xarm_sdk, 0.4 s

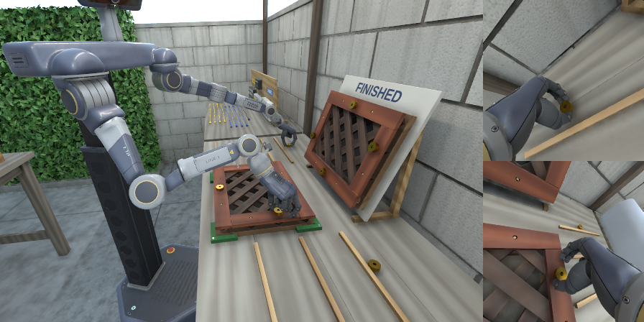R 609 -126 69, -1 0 -100, 97 -25 -1, 45, tips 14 15 125, 24 74 125, 6 74 125, -10 40 66, -22 39 60. L 592 576 18, 0 0 -100, -94 -34 0, 22, tips 16 -28 124, 24 -65 126, 7 -65 125, -10 -43 56, -22 -42 51. Base. Camera 638 -739 536, -22 87 -43, 97 23 -4
right.set_servo_cartesian([608.7, -126.1, 68.5, -179.7, 0.1, 75.7])
right.set_gripper_position(397)
right.move_thumb(14.1, 14.5, 124.5)
right.move_index(23.5, 74.4, 125.3)
right.move_middle(5.9, 74.4, 125.2)
right.move_ring(-9.7, 40.0, 65.7)
right.move_little(-21.5, 39.0, 59.7)
left.set_servo_cartesian([592.0, 575.6, 17.6, -179.8, 0.0, -69.9])
left.set_gripper_position(199)
left.move_thumb(15.6, -27.7, 124.1)
left.move_index(23.6, -65.1, 125.7)
left.move_middle(6.6, -65.2, 125.0)
left.move_ring(-10.3, -42.9, 56.2)
left.move_little(-21.7, -41.6, 51.4)
base.move(0.0, 0.0, 0.0)

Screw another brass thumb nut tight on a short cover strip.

right.set_servo_cartesian([641.1, -120.0, 68.9, -179.8, 0.2, 81.8])
right.set_gripper_position(336)
right.move_thumb(15.1, 22.3, 123.7)
right.move_index(23.5, 73.9, 125.3)
right.move_ring(-9.8, 39.9, 65.7)
right.move_little(-21.2, 39.1, 59.5)
left.set_servo_cartesian([592.6, 575.7, 17.2, -179.9, 0.0, -69.9])
left.set_gripper_position(67)
left.move_thumb(16.3, -36.6, 122.2)
left.move_index(22.6, -58.8, 124.2)
left.move_middle(6.6, -63.1, 124.5)
left.move_ring(-10.4, -43.1, 55.9)
left.move_little(-21.3, -41.0, 51.7)
